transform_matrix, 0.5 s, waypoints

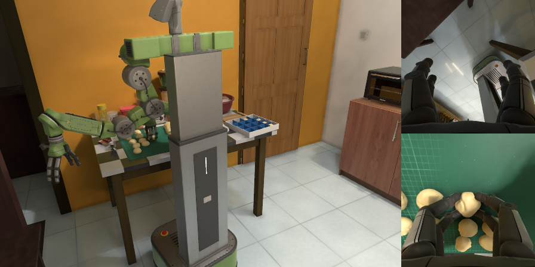R 464 3 21, 0 0 -100, -99 10 0, 26, tips 19 -22 146, 18 20 146, -18 19 146, -18 -21 146. L 103 588 137, 0 0 -100, 69 -72 0, 126, tips 18 74 147, 18 -74 147, -18 -74 147, -18 74 147. Base. Camera -1162 665 754, 77 -50 -39, -56 -83 -4
right matrix: -0.105 -0.995 -0.002 0.464 -0.995 0.105 -0.003 0.003 0.003 0.002 -1.000 0.021; gripper: 0.026; thumb: 0.019 -0.022 0.146; index: 0.018 0.020 0.146; middle: -0.018 0.019 0.146; ring: -0.018 -0.021 0.146
left matrix: 0.722 0.692 -0.002 0.103 0.692 -0.722 0.001 0.588 -0.001 -0.002 -1.000 0.137; gripper: 0.126; thumb: 0.018 0.074 0.147; index: 0.018 -0.074 0.147; middle: -0.018 -0.074 0.147; ring: -0.018 0.074 0.147
base: 0.000 0.000 0.000

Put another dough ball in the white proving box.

right matrix: -0.210 -0.978 0.000 0.457 -0.978 0.210 -0.003 -0.043 0.003 -0.001 -1.000 0.082; gripper: 0.009; thumb: 0.019 -0.019 0.145; index: 0.018 0.017 0.145; middle: -0.018 0.015 0.145; ring: -0.018 -0.016 0.145
left matrix: 0.722 0.692 -0.001 0.103 0.692 -0.722 0.003 0.588 0.001 -0.003 -1.000 0.137
